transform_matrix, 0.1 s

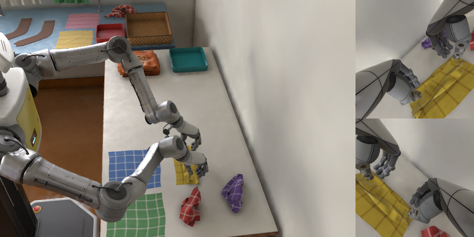R 762 -92 52, -1 0 -100, 99 14 -1, 13, tips 16 36 134, 25 65 135, 7 65 135, -11 66 131. L 761 51 50, -1 0 -100, -98 19 1, 12, tips 16 -36 134, 25 -65 135, 6 -65 136, -11 -66 131. Base. Camera 537 -1078 1288, 11 73 -68, 99 -13 2
right matrix: -0.137 0.991 -0.006 0.762 0.991 0.137 0.001 -0.092 0.002 -0.006 -1.000 0.052; gripper: 0.013; thumb: 0.016 0.036 0.134; index: 0.025 0.065 0.135; middle: 0.007 0.065 0.135; ring: -0.011 0.066 0.131
left matrix: -0.191 -0.982 -0.007 0.761 -0.982 0.191 -0.001 0.051 0.002 0.006 -1.000 0.050; gripper: 0.012; thumb: 0.016 -0.036 0.134; index: 0.025 -0.065 0.135; middle: 0.006 -0.065 0.136; ring: -0.011 -0.066 0.131
base: 0.000 0.000 0.000

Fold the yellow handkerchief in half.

right matrix: -0.094 0.996 -0.007 0.764 0.996 0.094 0.002 -0.095 0.002 -0.007 -1.000 0.039; index: 0.024 0.065 0.136
left matrix: -0.156 -0.988 -0.008 0.761 -0.988 0.156 -0.001 0.052 0.002 0.007 -1.000 0.037; ring: -0.011 -0.066 0.132
